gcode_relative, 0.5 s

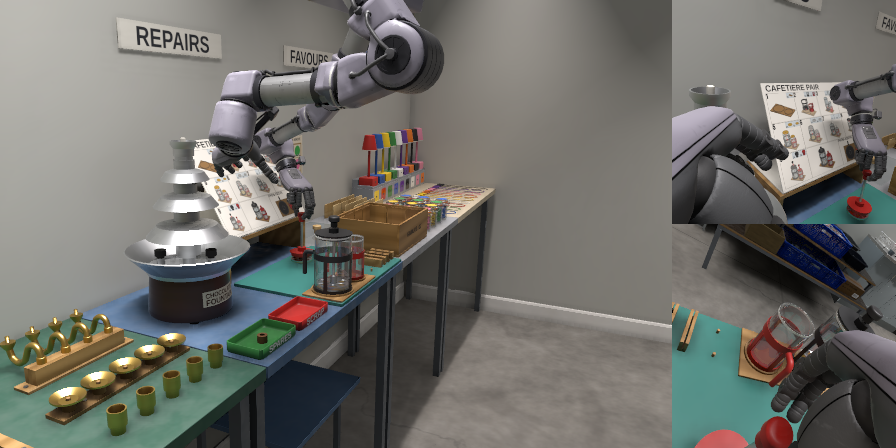R 343 -363 166, 0 1 -100, -90 43 0, 33, tips 15 23 124, 23 71 125, 5 71 125, -11 40 66, -27 38 59. L 200 83 361, -6 -73 -68, -92 31 -25, 96, tips 15 10 124, 26 -103 125, 5 -104 125, -16 -104 121, -39 -101 104. Base. Camera -454 1042 513, 43 -88 -23, -90 -44 1

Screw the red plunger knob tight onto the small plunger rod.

T1 G91 G1 X-0.5 Y-1.0 Z0.2 A0.2 B0.1 C0.7 S31.9
T1 M100 (thumb) 0.0 1.9 0.0
T1 M100 (index) 0.0 -2.0 0.0
T1 M100 (middle) 0.0 -2.6 0.1
